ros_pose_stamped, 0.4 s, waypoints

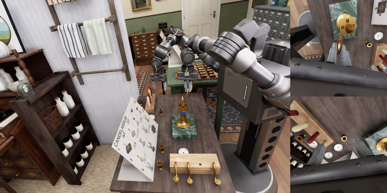R 499 -340 203, 0 0 -100, -73 68 0, 76. L 380 -94 286, 1 4 -100, 77 -64 -2, 11. Base. Camera 728 692 780, -9 -85 -51, -97 19 -15
right_pose: {position: {x: 0.4986, y: -0.3401, z: 0.2030}, orientation: {x: -0.399, y: 0.917, z: 0.001, w: 0.000}}
right_gripper: {position: 0.0761}
left_pose: {position: {x: 0.3804, y: -0.0936, z: 0.2857}, orientation: {x: -0.906, y: -0.422, z: -0.011, w: 0.015}}
left_gripper: {position: 0.0106}
base: {forward: 0.0000, left: 0.0000, turn_left: 0.000}

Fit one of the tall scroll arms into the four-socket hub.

right_pose: {position: {x: 0.4989, y: -0.3394, z: 0.2031}, orientation: {x: -0.399, y: 0.917, z: 0.001, w: 0.000}}
left_pose: {position: {x: 0.4105, y: -0.1131, z: 0.2558}, orientation: {x: -0.821, y: -0.570, z: -0.014, w: 0.013}}
left_gripper: {position: 0.0000}
